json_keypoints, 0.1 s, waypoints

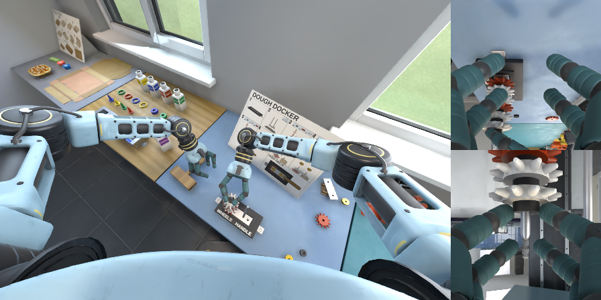R 296 -4 153, -82 24 -51, -28 -96 0, 20, tips 18 -18 131, 19 19 132, -19 15 130, -19 -15 130. L 423 100 121, -21 -37 -91, 86 -50 1, 35, tips 18 25 132, 19 -26 131, -19 -26 131, -19 26 131. Base. Camera 126 5 704, 56 4 -83, 6 -100 0
{"right": {"points": [394.5, -33.2, 215.1, 301.3, 15.3, 153.6, 290.0, -23.4, 153.4], "thumb": [18.1, -17.7, 131.3], "index": [18.6, 18.9, 131.8], "middle": [-18.6, 15.0, 130.0], "ring": [-18.6, -15.0, 129.8]}, "left": {"points": [447.7, 144.2, 229.5, 446.7, 86.3, 120.8, 399.0, 114.2, 120.4], "thumb": [18.3, 25.4, 131.6], "index": [18.6, -26.1, 131.3], "middle": [-18.6, -25.7, 131.4], "ring": [-18.6, 25.8, 131.4]}, "base": [0.0, 0.0, 0.000]}

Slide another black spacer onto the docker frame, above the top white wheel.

{"right": {"points": [394.5, -34.0, 215.0, 303.3, 20.7, 153.6, 288.2, -29.0, 153.7], "thumb": [18.1, -24.1, 131.3], "index": [18.6, 23.9, 131.8], "middle": [-18.6, 22.6, 131.0], "ring": [-18.6, -22.1, 130.8]}, "left": {"points": [448.3, 144.5, 229.2, 447.3, 86.8, 120.4, 398.9, 114.3, 120.5], "thumb": [18.3, 25.3, 131.7], "index": [18.6, -26.7, 131.4], "middle": [-18.6, -25.8, 131.5], "ring": [-18.6, 25.8, 131.5]}, "base": [0.0, 0.1, 0.000]}
